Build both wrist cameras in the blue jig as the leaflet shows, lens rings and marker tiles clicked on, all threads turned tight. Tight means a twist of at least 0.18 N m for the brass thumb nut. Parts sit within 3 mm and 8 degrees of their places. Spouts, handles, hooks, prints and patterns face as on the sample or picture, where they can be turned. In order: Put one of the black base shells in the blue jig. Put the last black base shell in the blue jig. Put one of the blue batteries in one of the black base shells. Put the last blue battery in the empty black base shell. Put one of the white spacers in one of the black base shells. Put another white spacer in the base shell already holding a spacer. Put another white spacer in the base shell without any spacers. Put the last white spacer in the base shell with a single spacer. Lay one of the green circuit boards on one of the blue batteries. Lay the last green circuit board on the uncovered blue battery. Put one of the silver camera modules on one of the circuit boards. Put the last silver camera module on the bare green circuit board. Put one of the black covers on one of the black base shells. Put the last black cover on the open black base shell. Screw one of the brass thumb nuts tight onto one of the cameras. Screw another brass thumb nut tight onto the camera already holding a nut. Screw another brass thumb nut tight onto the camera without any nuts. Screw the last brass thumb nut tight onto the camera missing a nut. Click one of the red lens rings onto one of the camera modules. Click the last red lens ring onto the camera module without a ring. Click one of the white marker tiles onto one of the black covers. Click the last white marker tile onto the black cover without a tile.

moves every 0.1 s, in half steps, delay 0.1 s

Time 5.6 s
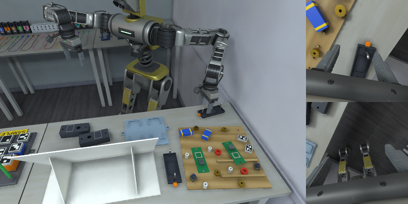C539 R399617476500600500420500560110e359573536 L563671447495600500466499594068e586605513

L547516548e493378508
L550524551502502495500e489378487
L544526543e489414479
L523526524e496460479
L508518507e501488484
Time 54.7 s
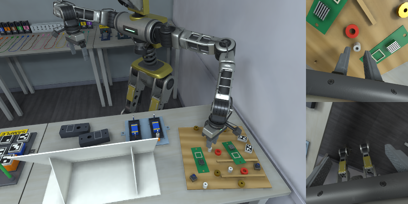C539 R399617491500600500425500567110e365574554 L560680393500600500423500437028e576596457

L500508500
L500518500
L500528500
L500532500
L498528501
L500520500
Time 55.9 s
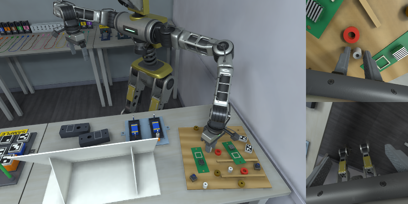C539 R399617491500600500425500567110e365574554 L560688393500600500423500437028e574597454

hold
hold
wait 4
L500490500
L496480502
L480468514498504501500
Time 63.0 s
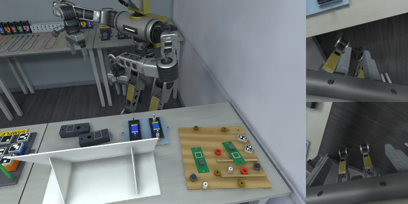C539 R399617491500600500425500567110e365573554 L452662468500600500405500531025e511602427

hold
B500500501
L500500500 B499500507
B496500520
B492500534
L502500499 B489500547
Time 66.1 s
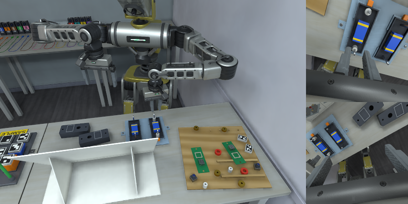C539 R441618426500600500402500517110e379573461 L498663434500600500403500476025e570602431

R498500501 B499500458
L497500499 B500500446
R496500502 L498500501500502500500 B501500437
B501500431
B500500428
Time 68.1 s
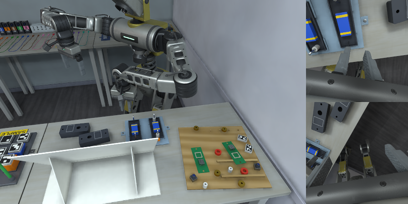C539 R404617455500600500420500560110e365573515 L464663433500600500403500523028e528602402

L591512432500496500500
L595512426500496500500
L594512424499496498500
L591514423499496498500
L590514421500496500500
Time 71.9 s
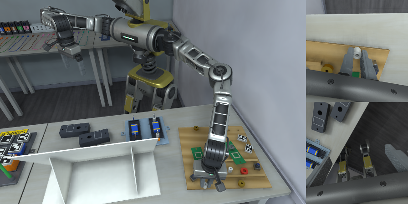C539 R404617455500600500420500560110e365573515 L546688350500600500400500509015e562604414

L498480501
L494464510
L488454526500498500500
L474456555500496500500
L457466580500494500500
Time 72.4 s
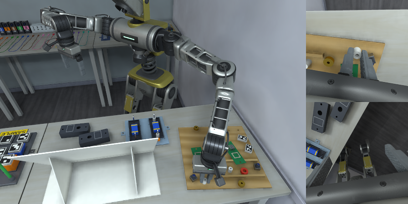C539 R404617455500600500420500560110e365573515 L544681353500600500400500509015e566601417

L446476594502492499500
L440484599503492501500
L433488598503492501500
L425488596501490502500
L417488589501490502500
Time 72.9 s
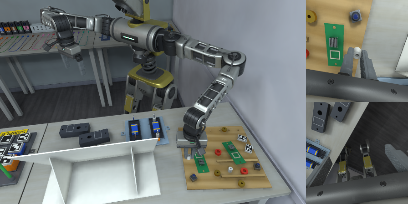C539 R404617455500600500420500560110e365573515 L530674377500600500400500502015e576596427

L411486582502490499500
L407486573502492499500
L401486565501492502500
L397486558501490502500e444506445
L394486551500490500500
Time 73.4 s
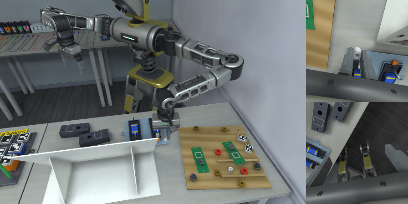C539 R404617455500600500420500560110e365573515 L506670398500600500400500494015e571598422

L391486541500492500500
L395492537503492501500
L411498529501492502500
L432506521
L462514513500498500500
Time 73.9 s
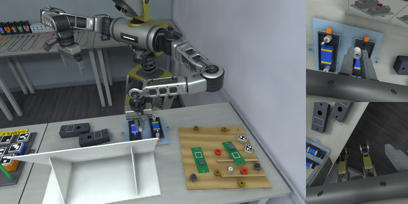C539 R404617455500600500420500560110e365573515 L478668409501600500401501486015e549601407

L487518504
L498512501
hold
hold
L500502500
L500506500
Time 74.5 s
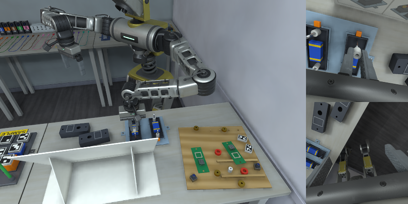C539 R404617455500600500420500560110e365573515 L473671410501600500401501485015e544603405

L500508500
L500508500
L500510500
L500510500
L500510500
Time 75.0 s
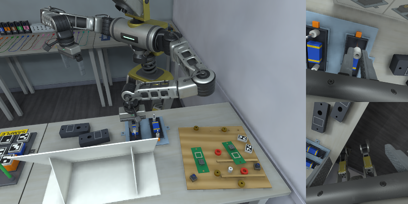C539 R404617455500600500420500560110e365573515 L473673410501600500401501485015e543603405

L500508500
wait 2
L500500500
hold
L500502500
L500514500
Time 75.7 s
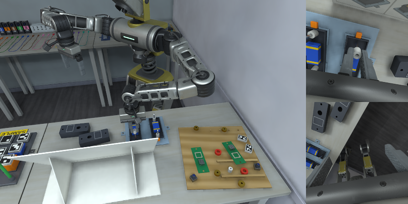C539 R404617455500600500420500560110e365573515 L473674411501600500401501485015e543604405

L500530500
L500544500e493512499
L500550500e490510498
L500542500e493512499
L500526500
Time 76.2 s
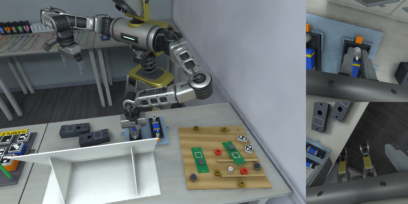C539 R404617455500600500420500560110e365573515 L473684410501600500401501485015e541607405

L500512500
L500504500500500500510
hold
hold
hold
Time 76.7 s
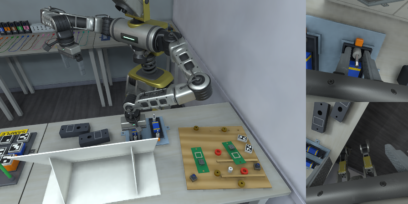C539 R404617455500600500420500560110e365573515 L473687410501600500401501485025e541608405

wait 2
L500498500
L500486500
L502470499
L504444498
L511424495500500500503
L531420487
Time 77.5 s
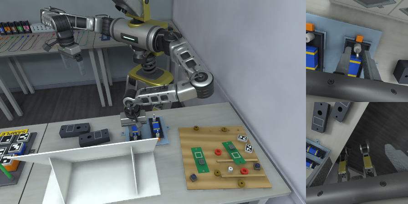C539 R404617455500600500420500560110e365573515 L474678410500600500401500485025e543606405

L554430478
L581458466
L601488456
L612504451
L614512452500498500500
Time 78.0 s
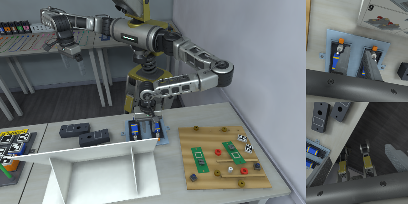C539 R404617455500600500420500560110e365573515 L493666402500600500401500485028e561599413

L616514451
L616514451
L614514452
L614514450
L614512450
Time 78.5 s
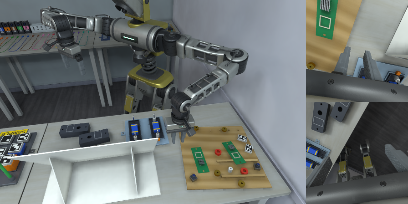C539 R404617455500600500420500560110e365573515 L525669388500600500401500484028e579596430

L614512450e521496530
L614514450e516500523
L614514452e511500513
L612514451e504500503
L608516453e498502492
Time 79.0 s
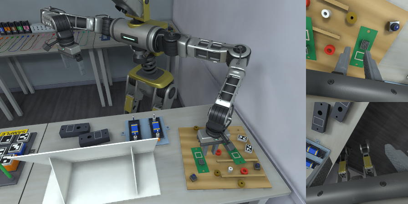C539 R404617455500600500420500560110e365573515 L556673375500600500401500484028e584594437

L594520460500498500500
L573522468
L544524480499500498500
L518522491
hold
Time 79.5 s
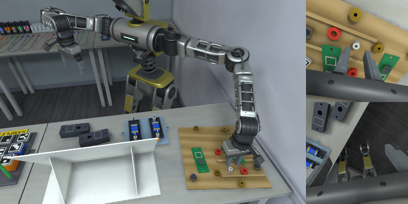C539 R404617455500600500420500560110e365573515 L575679367500600500401500483028e581596433

L500504500
hold
hold
L498508501
L498518501
L500528500
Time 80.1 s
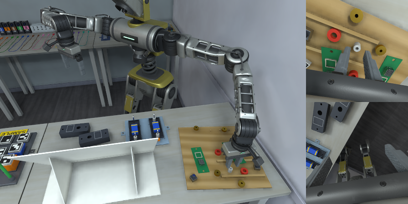C539 R404617455500600500420500560110e365573515 L575681367500600500401500483028e581596432

L500534500
L500528500
L500520500
hold
L500502500500500500479
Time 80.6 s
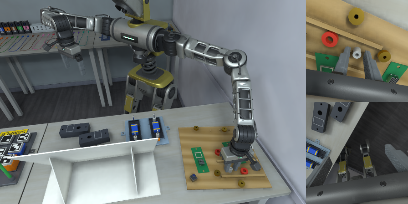C539 R404617455500600500420500560110e365573515 L575688367500600500401500483028e579597430

hold
hold
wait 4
L500492500
L498480501
L487466509
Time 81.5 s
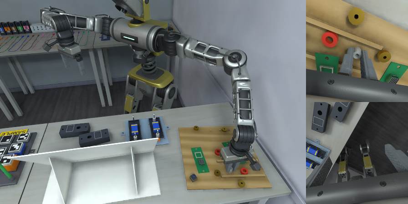C539 R404617455500600500420500560110e365573515 L575687367500600500401500483016e579597430

L470456521
L442460540
L418470555
L406478563e520494530
L402484567e513500522
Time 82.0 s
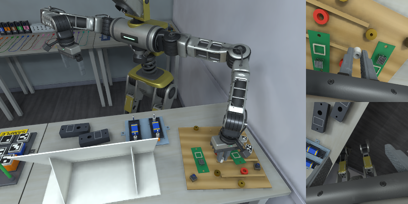C539 R404617455500600500420500560110e365573515 L563678375500600500401500483016e584594438

L398488569501502502500e506500513
L398488569
L400488568
L400488568
L398488569
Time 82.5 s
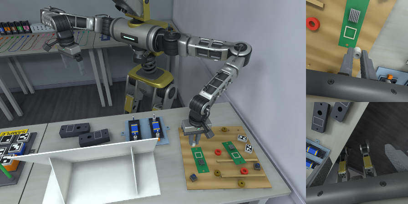C539 R404617455500600500420500560110e365573515 L537674393500600500401500484016e585593440

L400486568
L400486568
L400488568
L400488568
L400486568e424518424
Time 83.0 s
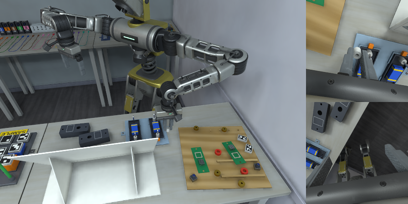C539 R404617455500600500420500560110e365573515 L509670411500600500401500484016e577596428

L400486568e410516422
L401488565e391516425
L402490567e375518433
L404492564e370518446
L420504555501502502500e386518465
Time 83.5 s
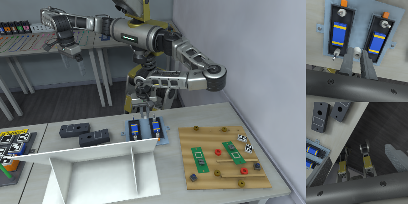C539 R404617455500600500420500560110e365573515 L482667429500600500401500484016e550601408

L440516541
L465520524
L487520509
L498514501
hold
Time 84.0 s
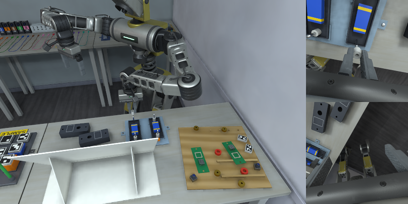C539 R404617455500600500420500560110e365573515 L469670439500600500401500485016e531606402

hold
hold
L500502500
L501504502
L501508502
L500510500
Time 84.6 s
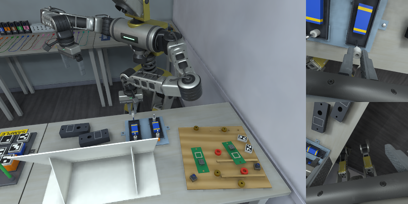C539 R404617455500600500420500560110e365573515 L469671439500600500401500485016e531606402

L500510500
L500508500
L500508500
L500510500
hold
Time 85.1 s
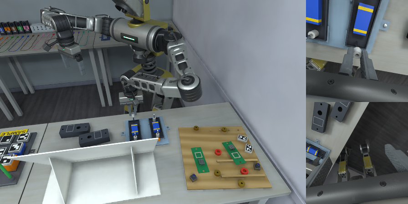C539 R404617455500600500420500560110e365573515 L469674439500600500401500485016e531608403

hold
hold
L500514500
L500530500
L500544500
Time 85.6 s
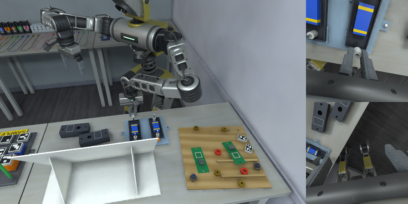C539 R404617455500600500420500560110e365573515 L469676439500600500401500485016e531609403

L500550500
L500542500
L500526500
L500512500
L500504500500500500510
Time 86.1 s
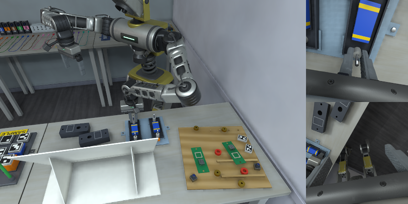C539 R404617455500600500420500560110e365573515 L469686439500600500401500485016e530614404

L500502500500500500509
L500502500
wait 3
L500498500
L500486500
L500470500
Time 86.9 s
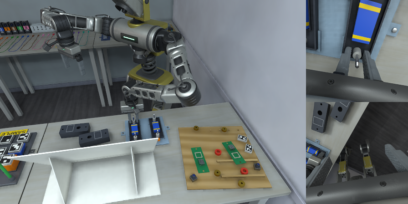C539 R404617455500600500420500560110e365573515 L469687439500600500401500485025e530614404

L506446495e511468495
L514428488500500500506e524454495
L537430470
L559446453500502500500
L580472436
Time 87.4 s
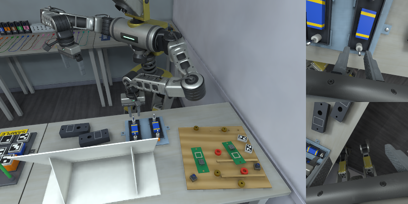C539 R404617455500600500420500560110e365573515 L473672436499600500401499485031e537606404

L592492425
L597504422499502498500
L599508421
L598508419
L598508419500502500500
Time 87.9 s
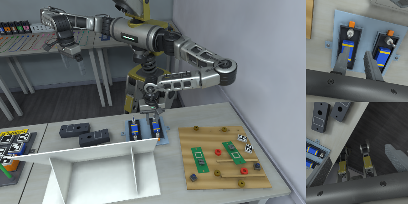C539 R404617455500600500420500560110e365573515 L497669416499600500401499487031e568599418

L597508420
L597508422499502498500
L599508421
L597508420499502498500e521498528
L597510420500504500500e513502516
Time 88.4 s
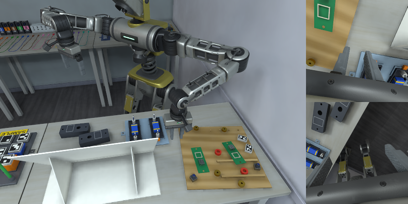C539 R404617455500600500420500560110e365573515 L524671395500600500401500488031e581594433

L592514425e504502504
L576526437499502498500e496500491
L555536454e490504485
L530534476
L512526492
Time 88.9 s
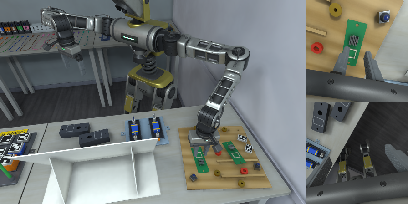C539 R404617455500600500420500560110e365573515 L545677377500600500401500490031e581595433

L502514499
hold
hold
hold
L500508500
L499518498
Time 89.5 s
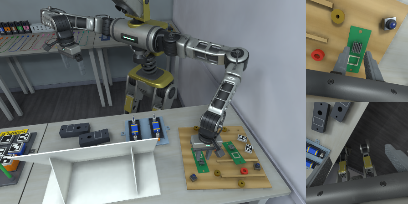C539 R404617455500600500420500560110e365573515 L547681376500600500401500490031e581596432

L499530498
L500534500
L500528500
L500518500
L500510500
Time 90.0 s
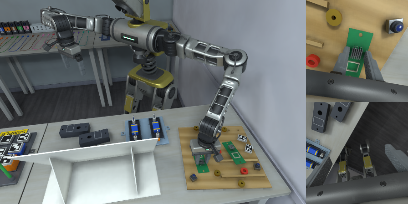C539 R404617455500600500420500560110e365573515 L547688376500600500401500490031e579597430

L500504500500500500478
L500500500
hold
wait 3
L500498500
L500490500
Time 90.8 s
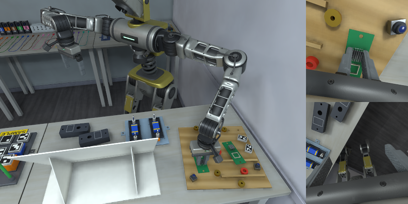C539 R404617455500600500420500560110e365573515 L547689376500600500401500490020e578597429

L496478504
L482466518
L464460536500498500500
L442460558
L423466574500498500500
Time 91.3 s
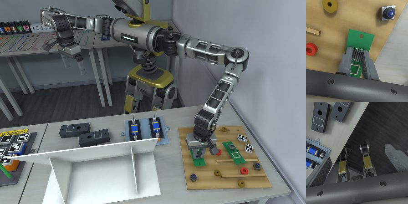C539 R404617455500600500420500560110e365573515 L541681381500600499401500489020e581595432

L414472583
L411474587503498501500
L411476587503496501500
L411476587
L413476586
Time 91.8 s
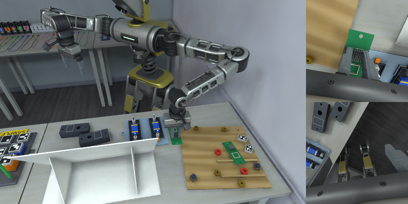C539 R404617455500600500420500560110e365573515 L518674404500600500401500487020e581595433

L418478581501498502500
L431488568e457512450
L445496552500498500500e456506453
L469506531500498500500
L487514513
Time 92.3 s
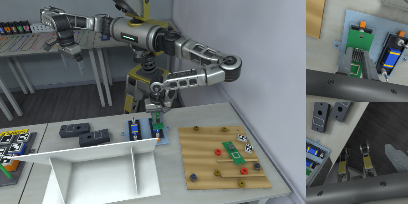C539 R404617455500600500420500560110e365573515 L500670422500600499401500486020e571598421

hold
L500504500
L500500500
hold
L500500500
L500502500
L502506499
L502510499
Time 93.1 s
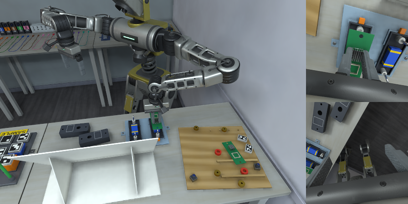C539 R404617455500600500420500560110e365573515 L499672423500600500401500485020e569599419

L500510500
L500508500
L500508500
L500510500
L500508500
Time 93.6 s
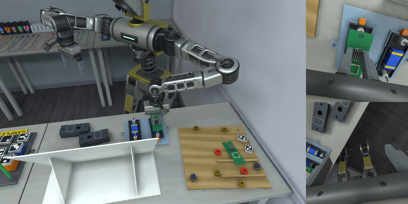C539 R404617455500600500420500560110e365573515 L499675423500600500401500485020e568599419

L500504500
hold
hold
L500508500
L500518500
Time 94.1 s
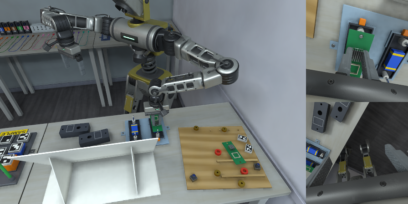C539 R404617455500600500420500560110e365573515 L499676423500600500401500485020e568600419

L500526500
L500528500
L500524500
L500516500
hold
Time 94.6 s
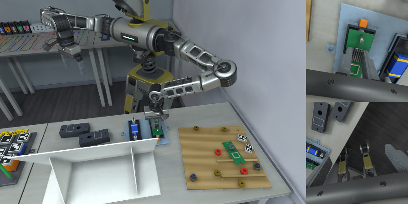C539 R404617455500600500420500560110e365573515 L499682423500600500401500485020e566602418

L500504500500500500510
L502502499497500499509
hold
L500500500500500500500
L500498500
